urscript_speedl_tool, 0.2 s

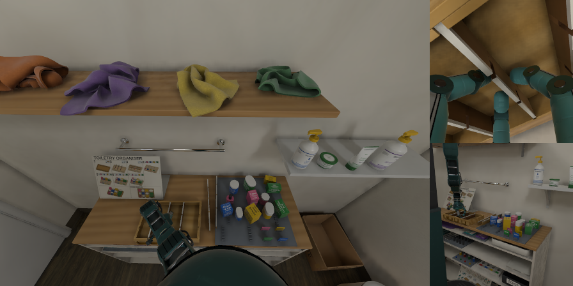R -272 906 290, -6 93 36, -48 -34 81, 24, tips 0 -20 152, 18 10 153, -17 10 152. Base. Head 8 44. Camera 943, 0 69 72, 100 0 0

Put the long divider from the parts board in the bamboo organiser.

speedl(in_tool([-0.001, 0.004, -0.011, 0.00, 0.00, 0.00]), a=5)
rq_move(215)
set_thumb([0.000, 0.000, 0.000])
set_index([0.000, 0.000, 0.000])
set_middle([0.000, 0.000, 0.000])
set_base([0.000, 0.000, 0.00])
set_head([0.00, 0.00])
